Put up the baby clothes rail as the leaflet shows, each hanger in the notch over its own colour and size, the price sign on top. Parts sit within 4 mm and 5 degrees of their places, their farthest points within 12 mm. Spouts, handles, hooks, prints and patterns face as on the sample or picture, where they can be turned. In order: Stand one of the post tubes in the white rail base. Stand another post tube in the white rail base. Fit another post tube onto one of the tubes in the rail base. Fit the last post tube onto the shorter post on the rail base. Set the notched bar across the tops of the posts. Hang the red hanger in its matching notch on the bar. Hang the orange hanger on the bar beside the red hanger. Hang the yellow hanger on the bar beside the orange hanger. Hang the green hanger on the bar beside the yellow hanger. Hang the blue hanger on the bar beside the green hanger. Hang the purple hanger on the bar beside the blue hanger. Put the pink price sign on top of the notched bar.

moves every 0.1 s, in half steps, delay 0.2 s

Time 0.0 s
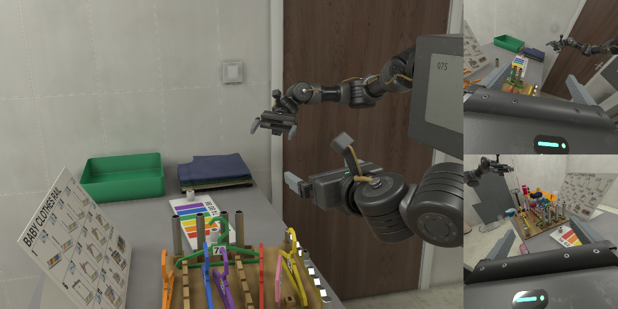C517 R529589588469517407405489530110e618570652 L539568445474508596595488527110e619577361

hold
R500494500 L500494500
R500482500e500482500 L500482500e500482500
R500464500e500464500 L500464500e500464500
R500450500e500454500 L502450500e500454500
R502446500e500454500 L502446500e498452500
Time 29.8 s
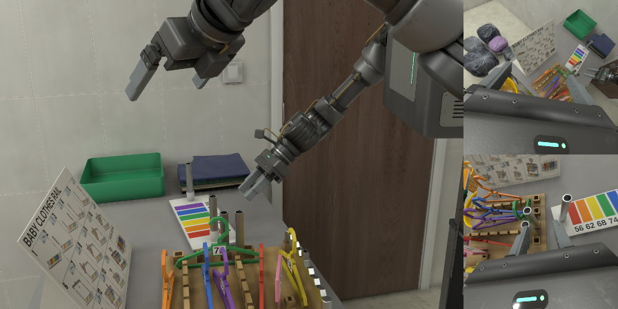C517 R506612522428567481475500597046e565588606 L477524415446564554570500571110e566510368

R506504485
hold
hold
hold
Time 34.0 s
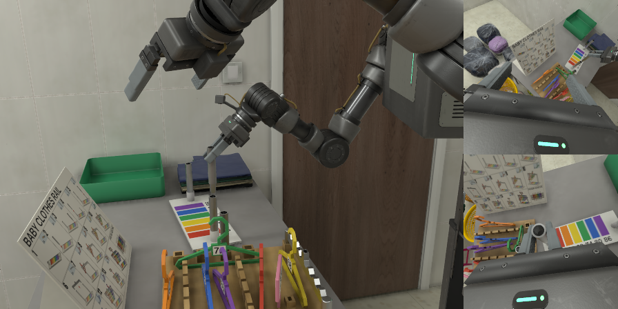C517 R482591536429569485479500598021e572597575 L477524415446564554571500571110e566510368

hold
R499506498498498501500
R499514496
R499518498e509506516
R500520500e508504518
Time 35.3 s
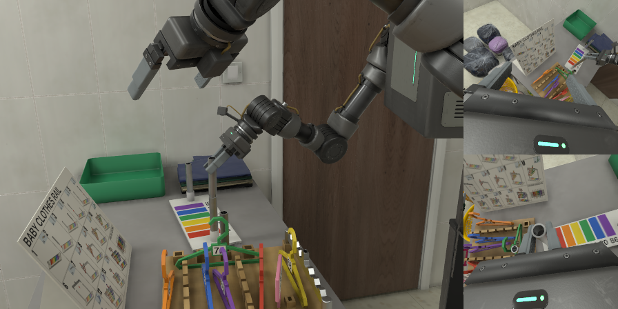C517 R482599536428567483478500597021e573598587 L478524415446564554570500571110e566510368

hold
R496516499
R496510499
R496504501
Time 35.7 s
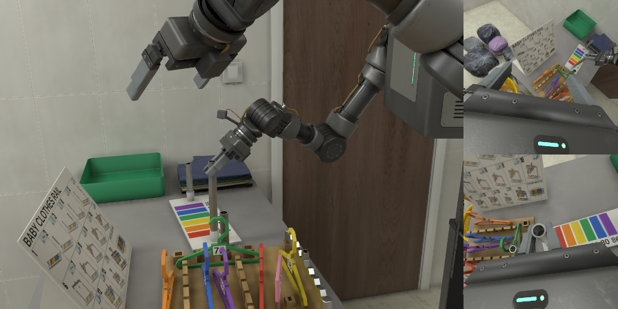C517 R482601536428567483478500598021e573597589 L477524415446564554571500571110e566510368

R498500501
R500498500
hold
hold
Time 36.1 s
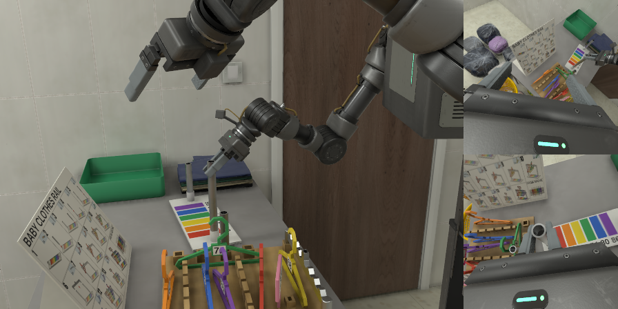C517 R481601536429568483478500597021e573598586 L477525415446564554570500571110e566510368

R501498502500500500525
hold
hold
R502500499
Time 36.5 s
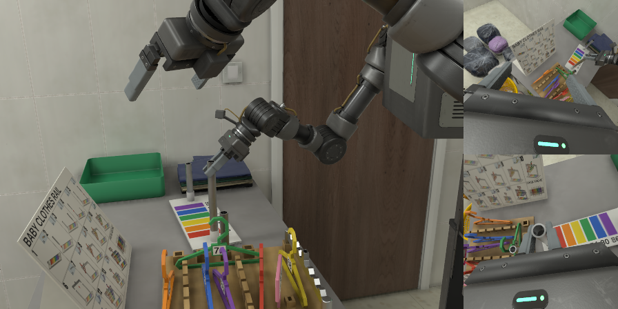C517 R481601536429568483478500597026e573598586 L477524415446564554571500571110e566510368

hold
hold
hold
hold
R507494502
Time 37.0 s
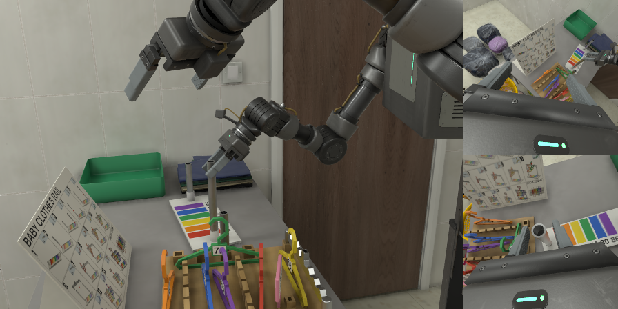C517 R481601536429568484478500597046e573598586 L477524415446564554571500571110e566510368

R513488502
R511490501e503500489
Re488492502
Re477484512
Re474480517
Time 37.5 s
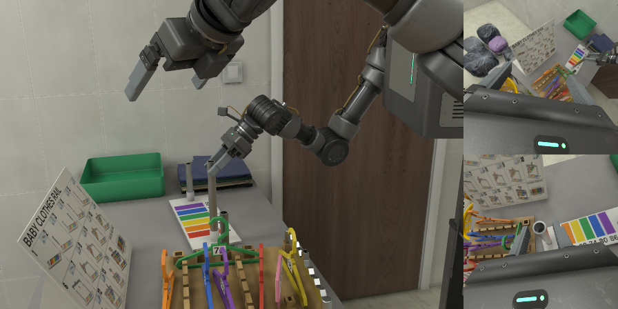C517 R483599536429568483478500597046e573598585 L477524415446564554571500571110e566510368

Re471476520
Re471476520
Re467472521
Re465466527
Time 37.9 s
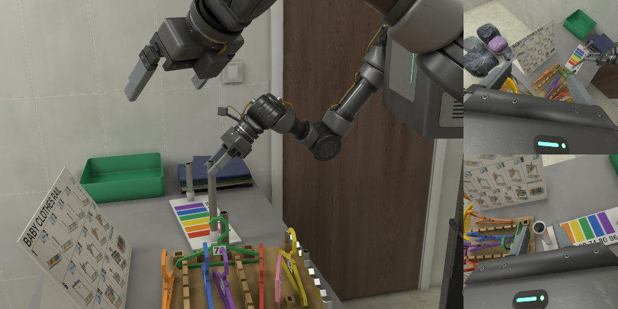C517 R483599536429568484478500598046e569595588 L476524415446564554571500571110e566510368

R500500500e460460532
Re459456537
Re458450539
Re457442542
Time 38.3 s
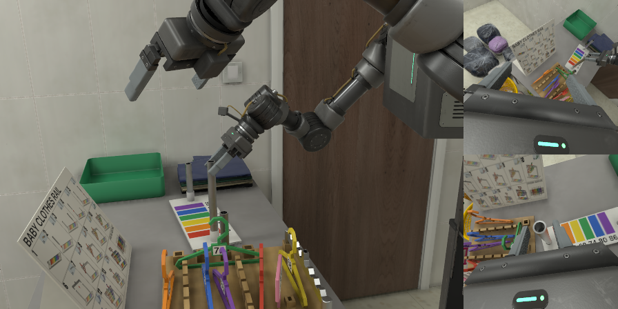C517 R483599536429568484478500598046e559586597 L477524415446564554570500571110e566510368

Re459438541
Re460434539
Re461430534
Re461428530
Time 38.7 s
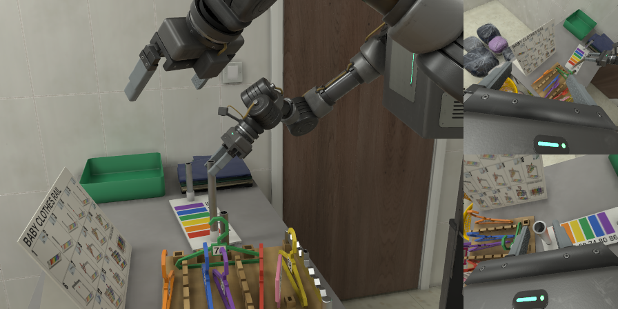C517 R483599536429568484478500598046e553577604 L477524415446564554571500571110e566510368

Re462424525
R505496503499500498494e465426520
R518482504499498498500e473438513
R529470505499494498500e484458509
